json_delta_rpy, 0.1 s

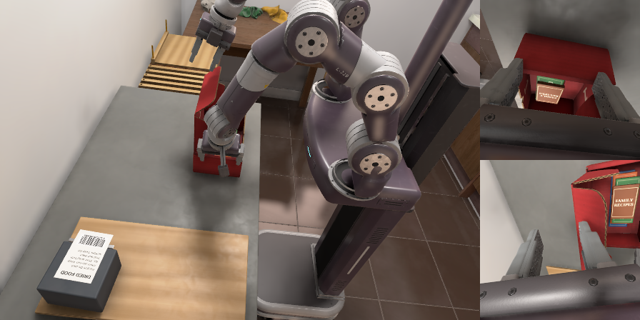R 475 -113 1167, 33 -1 -94, -94 0 -33, 50. L 394 63 969, -1 -40 -92, 100 -1 -1, 94. Base. Camera 378 731 1636, -4 -71 -71, -99 -5 11

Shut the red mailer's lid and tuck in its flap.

{"left": {"position": {"x": 0.6, "y": -1.1, "z": -2.7}}}
